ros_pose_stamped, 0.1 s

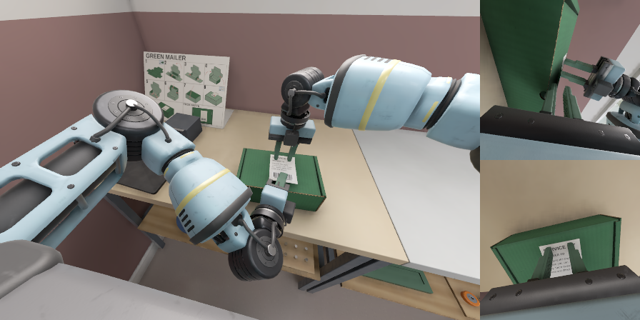R 584 -40 92, 0 1 -100, 3 -100 -1, 30. L 483 -39 96, 96 -23 -17, 18 1 98, 14. Base. Head 12 45. Camera 203 17 435, 69 15 -71, 21 -98 0
right_pose: {position: {x: 0.5835, y: -0.0402, z: 0.0920}, orientation: {x: -1.000, y: -0.017, z: -0.001, w: 0.007}}
right_gripper: {position: 0.0298}
left_pose: {position: {x: 0.4830, y: -0.0386, z: 0.0965}, orientation: {x: 0.589, y: 0.490, z: 0.386, w: 0.514}}
left_gripper: {position: 0.0141}
base: {forward: 0.0000, left: 0.0000, turn_left: 0.000}
head: {pan: 0.208, tilt: 0.785}

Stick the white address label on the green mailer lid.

right_pose: {position: {x: 0.5838, y: -0.0412, z: 0.0870}, orientation: {x: -1.000, y: -0.017, z: 0.001, w: 0.008}}
left_pose: {position: {x: 0.4582, y: -0.0367, z: 0.1017}, orientation: {x: 0.591, y: 0.495, z: 0.380, w: 0.511}}
